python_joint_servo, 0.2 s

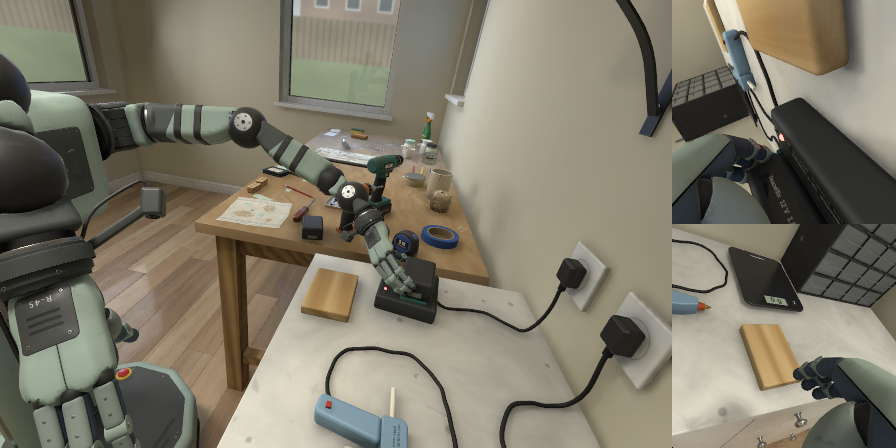R joints 152 31 31 115 59 -6 33, 504 -275 141, 12 23 -97, 63 -77 -11, 81, tips 13 -23 97, 18 101 97, 4 102 98, -10 102 95. L joints 100 15 25 45 -27 -18 -114, 757 131 49, 83 -2 -55, 3 100 2, 81, tips 4 9 102, 14 -93 101, 0 -93 103, -12 -94 100. Torso joints 658. Camera 691 -425 416, -14 89 -44, 97 20 10
right.servo_j([2.658, 0.544, 0.537, 1.999, 1.023, -0.096, 0.570])
right.gripper.move(0.081)
right.move_thumb(0.013, -0.023, 0.097)
right.move_index(0.018, 0.101, 0.097)
right.move_middle(0.004, 0.102, 0.098)
right.move_ring(-0.010, 0.102, 0.095)
left.servo_j([1.748, 0.260, 0.432, 0.793, -0.474, -0.310, -1.995])
left.gripper.move(0.081)
left.move_thumb(0.004, 0.009, 0.102)
left.move_index(0.014, -0.093, 0.101)
left.move_middle(0.000, -0.093, 0.103)
left.move_ring(-0.012, -0.094, 0.100)
torso.move(0.658)

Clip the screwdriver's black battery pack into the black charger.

right.servo_j([2.661, 0.543, 0.538, 1.997, 1.024, -0.100, 0.568])
right.move_thumb(0.013, -0.023, 0.096)
right.move_index(0.018, 0.102, 0.096)
left.servo_j([1.760, 0.263, 0.422, 0.813, -0.481, -0.290, -2.002])
left.gripper.move(0.075)
left.move_thumb(0.013, -0.012, 0.106)
left.move_index(0.017, -0.079, 0.105)
left.move_middle(0.003, -0.086, 0.104)
left.move_ring(-0.011, -0.089, 0.102)
torso.move(0.657)
